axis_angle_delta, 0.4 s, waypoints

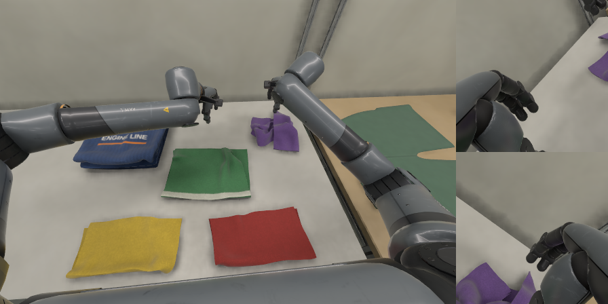R 663 -230 967, 9 0 -100, 99 -6 9, 58, tips 17 9 123, 27 84 124, 6 84 125, -16 84 121. L 627 14 964, 12 -4 -99, -94 32 -12, 52, tips 17 -12 124, 27 -81 125, 6 -81 124, -16 -81 121. Base. Head -5 52. Camera 125 -7 1369, 61 -5 -79, -9 -100 0

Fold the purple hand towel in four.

right position: 4.3 -4.0 -1.1; rotation: 0.02 0.20 0.98 9.5; gripper: 5.8; thumb: 0.0 0.0 0.0; index: 0.0 0.1 0.0; middle: 0.0 0.1 0.0; ring: 0.0 0.0 0.0
left position: -6.0 -14.1 -1.5; rotation: 0.10 0.27 -0.96 9.9; gripper: 5.2; thumb: 0.0 0.0 -0.1; index: 0.0 0.0 0.0; middle: 0.0 0.0 0.0; ring: 0.0 0.0 0.0
base: 0.0 0.0 0.0
